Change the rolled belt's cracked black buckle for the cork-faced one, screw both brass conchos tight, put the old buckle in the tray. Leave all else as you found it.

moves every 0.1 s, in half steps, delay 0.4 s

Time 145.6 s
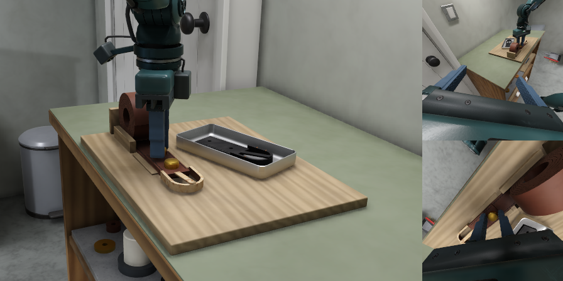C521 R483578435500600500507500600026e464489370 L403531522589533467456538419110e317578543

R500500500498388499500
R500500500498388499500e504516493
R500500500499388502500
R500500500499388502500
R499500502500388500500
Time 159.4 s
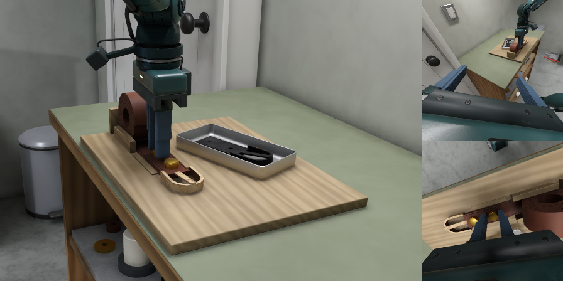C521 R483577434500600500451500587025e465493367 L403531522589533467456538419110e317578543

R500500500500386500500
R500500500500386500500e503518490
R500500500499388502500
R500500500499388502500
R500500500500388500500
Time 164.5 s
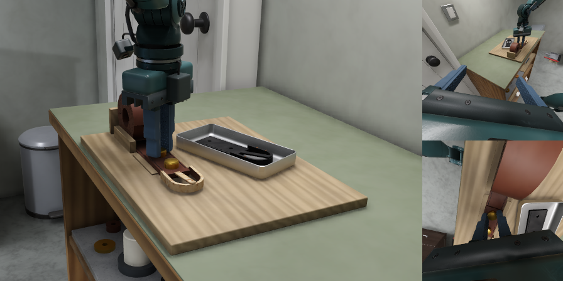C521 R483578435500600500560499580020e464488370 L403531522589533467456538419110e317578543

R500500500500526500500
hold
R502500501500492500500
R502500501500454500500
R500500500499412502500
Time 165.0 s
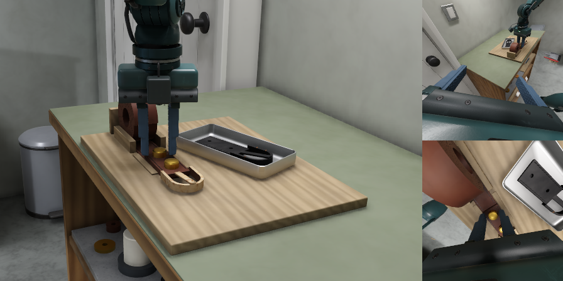C521 R482578434500600500599500512026e462482374 L403531522589533467456538419110e317578543

R500500500499392502500
R500500500500386500500e509528480
R500500500500386500500
R500500500498386499500
R502500501498388499500
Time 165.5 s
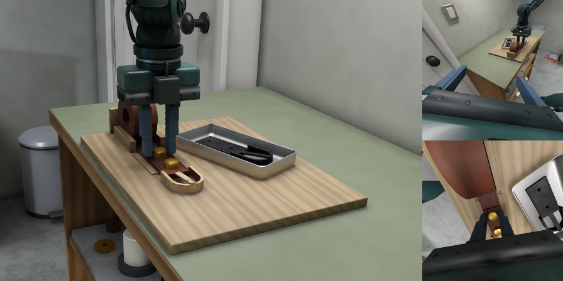C521 R483578435500600500586500551026e463484373 L403531522589533467456538419110e317578543

R500500500500386500500e505524487
R500500500499388502500
R500500500499388502500
R499500502500388500500
R500500500500386500500e504520489
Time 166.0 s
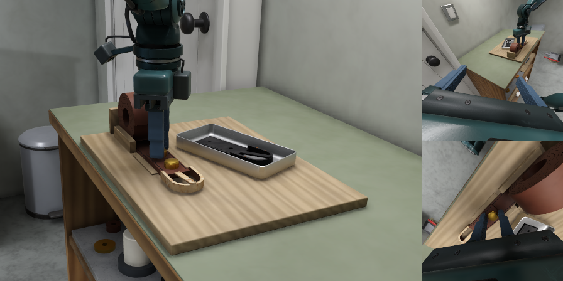C521 R483578435500600500501500600026e465490369 L403531522589533467456538419110e317578543

R500500500498386499500
R500500500498386499500
R500500500499386502500
R500500500499386502500e503514495
R500500500500386500500
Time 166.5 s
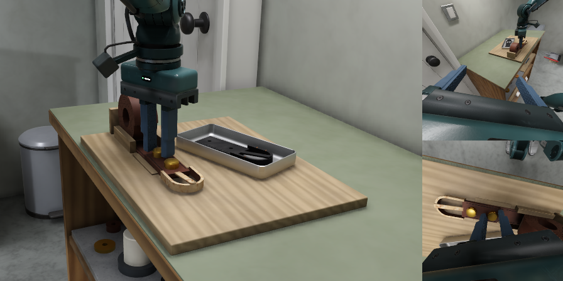C521 R483578435500600500415500553026e466495366 L403531522589533467456538419110e317578543

R500500500500386500500
R500500500500386500500
R500500500497388501500e504512497
R500500500497388501500
R500500500499388502500
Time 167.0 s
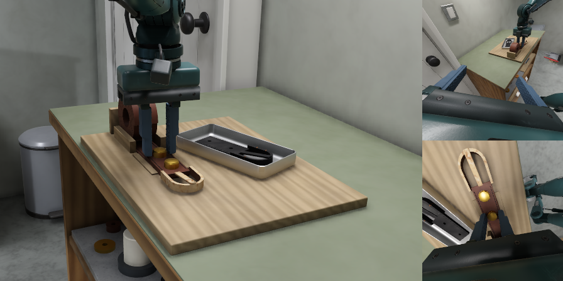C521 R483578434500600500411500454026e467498365 L403531522589533467456538419110e317578543

R500500500500386500500
R500502500500386500500
R500502500498386499500e502512496
R500500500498386499500
R500498500499386502500
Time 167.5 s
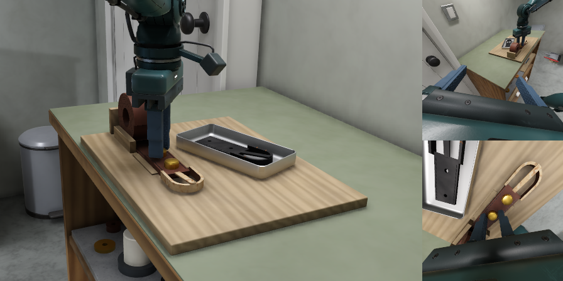C521 R483577435500600500493500400026e467500364 L403531522589533467456538419110e317578543

R500498500499396502500
R500500500500432500500
hold
hold
R499500502500500500484
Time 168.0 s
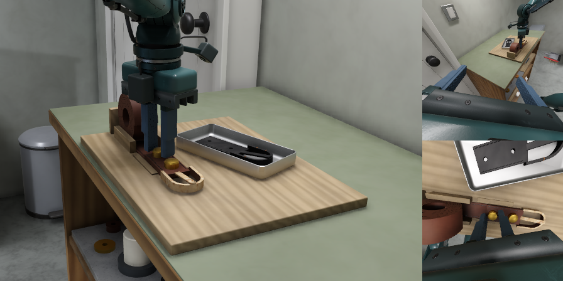C521 R483577434500600500582500443026e467502364 L403531522589533467456538419110e317578543

hold
R500500500
hold
hold
hold
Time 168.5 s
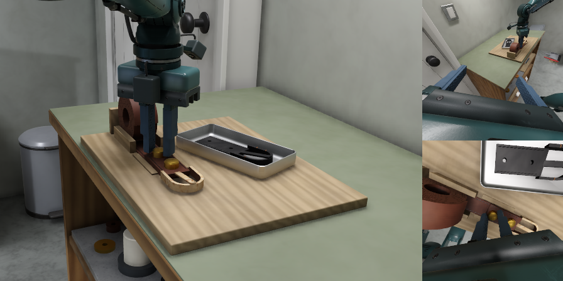C521 R483578435500600500592500460021e467503363 L403531522589533467456538419110e317578543

R500500500500544500500e502502501
R500500500500586500500
R500500500500606500500
R500500500500606500500
R500500500500606500500e500498500
R500500500501606498500
R500500500503606499500
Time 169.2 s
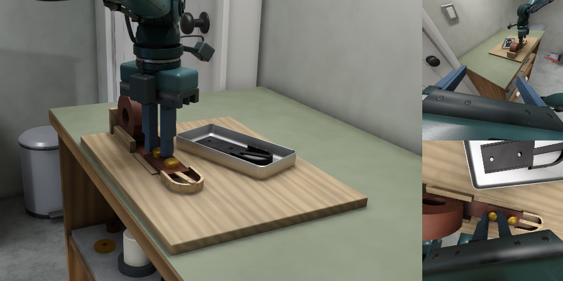C521 R483578435500600500582500442020e467503364 L403531522589533467456538419110e317578543

R500500500503606499500
R500500500502606501500
R500500500500608500500e499496502
R500500500501606498500
R500500500501604498500
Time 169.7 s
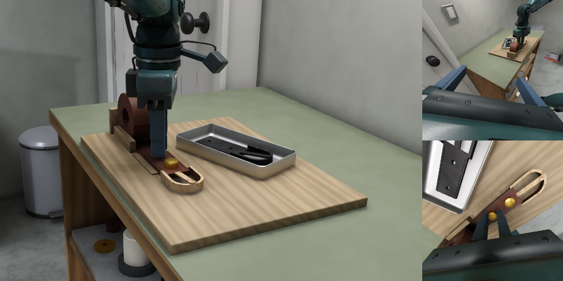C521 R483578435500600500489500401020e467501364 L403531522589533467456538419110e317578543

R500500500501606498500
R500502500502608501500
R501502498502606501500e499494502
R501502498501608498500
R501500498501606498500
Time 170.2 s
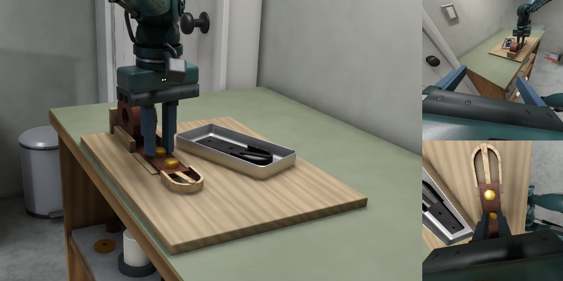C521 R483578435500600500417500444020e467499365 L403531522589533467456538419110e317578543

R500500500500606500500
R500500500500606500500e499490506
R498500499500606500500
R498500499500606500500
R498500499500606500500
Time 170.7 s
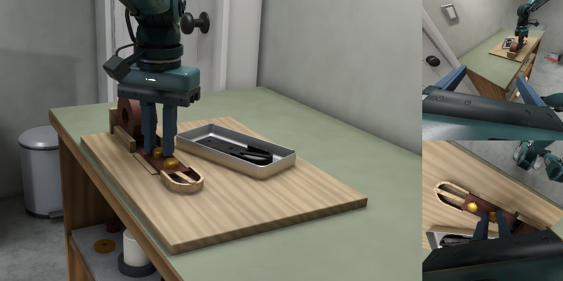C521 R483578435500600501411500545020e466496366 L403531522589533467456538419110e317578543

R498500499500606500500e497486510
R498500499500606500500
R498500499500594500500
R498500499500578500500
R498502499500574500500
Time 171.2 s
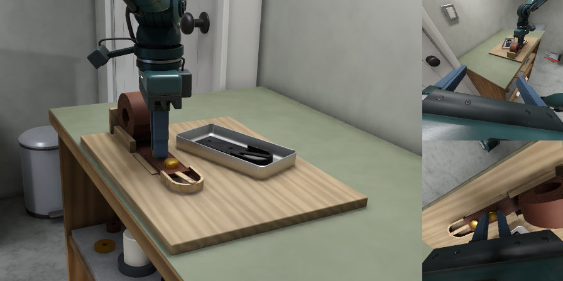C521 R483578435500600501486499599020e465492368 L403531522589533467456538419110e317578543

R498502499499572502500
R501500498499572502500e498492508
R501500498500574500500
R499500497500572500500
R499500497500568500500
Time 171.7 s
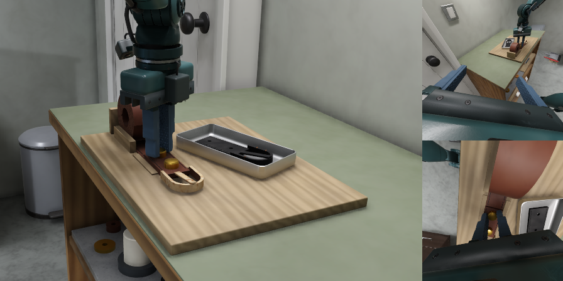C521 R483578435501600500557499582020e464488370 L403531522589533467456538419110e317578543

R498500499500544500500
hold
hold
hold
hold
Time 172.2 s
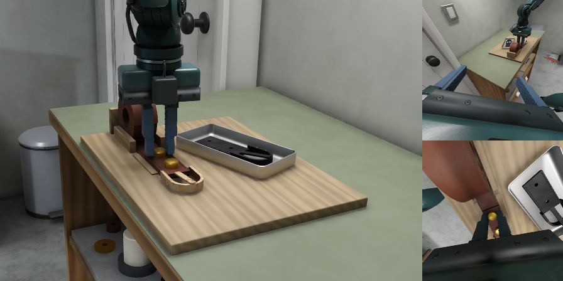C521 R483578435500600500597500526020e463484373 L403531522589533467456538419110e317578543

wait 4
R498500499500500500510
hold
R500500500
hold
R502488501
R500468500
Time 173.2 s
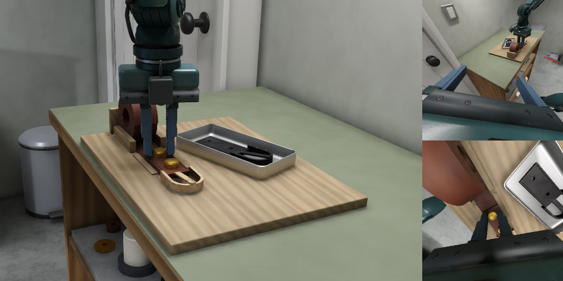C521 R483578435500600500598500519022e463484373 L403531522589533467456538419110e317578543

R498450499503496495500
R498440495507486488500
R495436484511478481500e461502430
R488440473513474477500e454520413
R481450464512476479500e452534409
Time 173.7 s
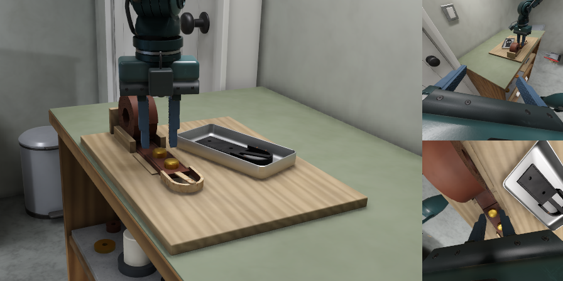C521 R483573435501600500598499519030e461483372 L403531522589533467456538419110e317578543

R477458462509478480500e454548413
R477466462509478480540e451554418
R477470462508478482500e439534432
R477472462507480483500e422502448
R479472463507482483500e411488455
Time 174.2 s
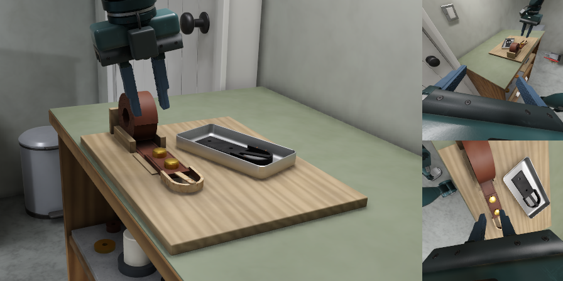C521 R480558428517598512591480537030e451485354 L403531522589532467456538419110e317578543

R480474466509484484500
R485482473506488489500
R493492487
R499498497500498500500
hold
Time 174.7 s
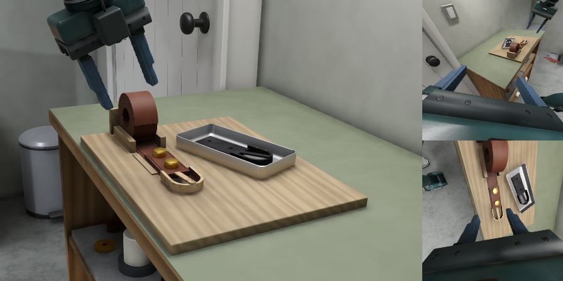C521 R474550419530592525578462550063e433491336 L403531522589533467456538419110e317578543

hold
hold
hold
hold
hold
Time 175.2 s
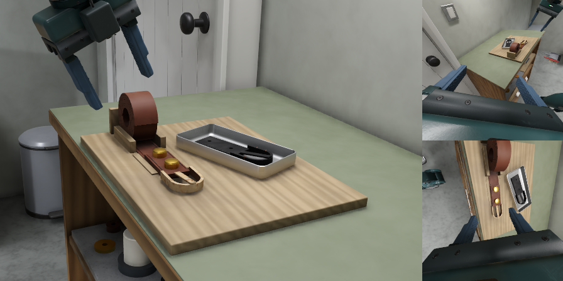C521 R473548416532591528574458552070e425492332 L403531522589533467456538419110e317578543

hold
hold
hold
hold
hold
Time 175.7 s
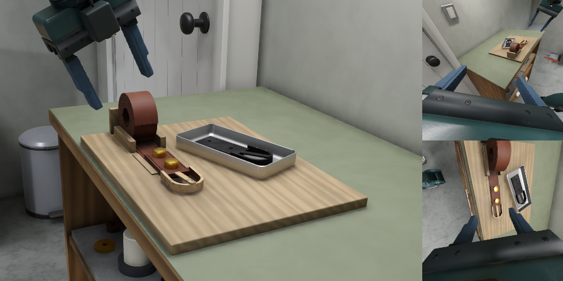C521 R473548416532591528574458552070e425492332 L403531522589533467456538419110e317578543

hold
hold
hold
hold
hold
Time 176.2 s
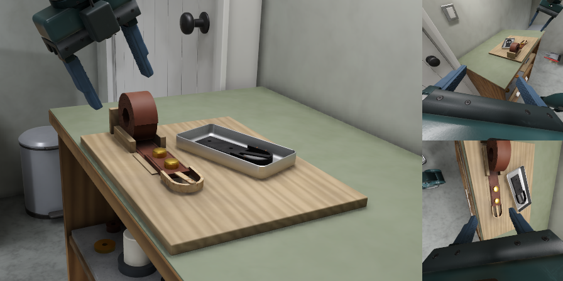C521 R473548416532591528574458552070e425492332 L403531522589533467456538419110e317578543

done
